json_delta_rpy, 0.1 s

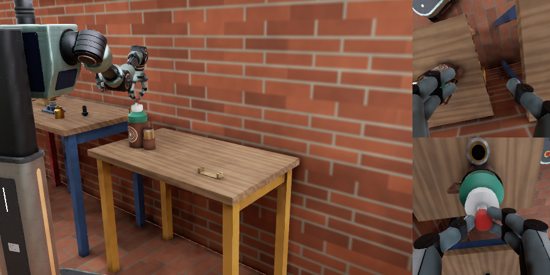R 668 -108 266, 7 14 -99, -88 48 1, 14, tips 0 -15 144, 12 15 146, -12 16 146. L 676 103 310, 2 -1 -100, 66 75 0, 70, tips 0 44 145, 12 -43 146, -12 -43 146. Base. Camera -1116 -999 623, 92 27 -28, 27 -96 -1

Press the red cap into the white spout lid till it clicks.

{"right": {"position": {"x": 1.0, "y": 1.0, "z": -0.2}, "rotation": {"roll": -2.2, "pitch": 1.0, "yaw": 0.0}, "grip": 0.00}}
